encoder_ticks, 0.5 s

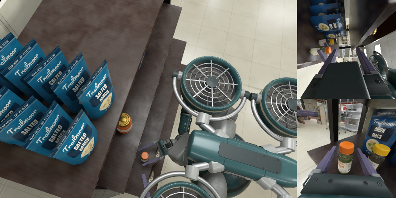R joints 36 31 -105 107 -63 -55 -73, 317 44 71, 77 62 -15, 63 -78 0, 68. L joints -41 80 -4 121 20 38 119, 280 144 197, 51 -86 0, 0 0 100, 63. Torso joints 443. Camera 291 200 1268, 7 -38 -92, -96 -28 5
2462,2399,852,3269,1327,1425,1215,68,1579,2959,2002,3430,2274,2482,3407,63,443

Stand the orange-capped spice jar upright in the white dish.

2463,2393,855,3262,1331,1428,1215,63,1579,2959,2002,3430,2274,2482,3407,63,443
